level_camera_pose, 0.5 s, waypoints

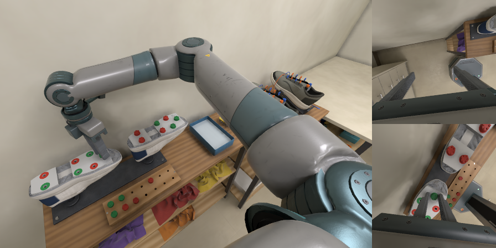R -296 479 352, 1 100 0, 84 -1 -55, 31. L -648 359 -65, 0 100 0, 83 0 55, 128. Base. Head -33 44. Camera 655, 0 69 72, 100 0 0
R426620338501600500584499445031 L338590234500600500583500555128 B500500500 E500500

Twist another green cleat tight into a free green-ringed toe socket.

R431613330500600500597500477031
